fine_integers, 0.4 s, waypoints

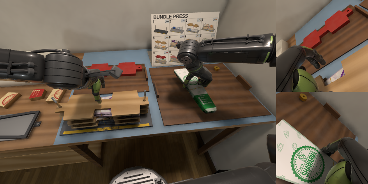R 448 -357 73, 0 1 -100, -2 -100 -1, 80, tips 15 0 125, 23 96 127, 6 93 125, -10 41 61, -21 40 54. L 419 76 143, 2 0 -100, -100 7 -2, 58, tips 15 -10 125, 24 -83 126, 6 -84 125, -10 -40 66, -22 -39 59. Base. Head -10 49. Camera 98 -16 494, 64 -12 -76, -18 -98 0
44840,-35748,7328,-31266,263,41,7967,1483,-15,12456,2323,9621,12706,597,9283,12510,-1000,4066,6051,-2130,4010,5423,41922,7619,14282,-21309,22881,-204,5849,1531,-984,12461,2400,-8313,12555,581,-8353,12544,-1007,-4019,6592,-2158,-3908,5939,0,0,0,-1795,8586

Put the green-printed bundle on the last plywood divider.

43859,-28100,13472,-31011,-3814,193,6473,1628,3224,12319,2255,8625,12859,598,7587,12320,-1000,4166,5751,-2130,4110,5223,50547,9420,14652,-21682,22587,-113,5880,1542,-964,12462,2397,-8329,12556,576,-8348,12548,-1009,-4023,6589,-2161,-3880,5941,10,2,-1,-1788,8586
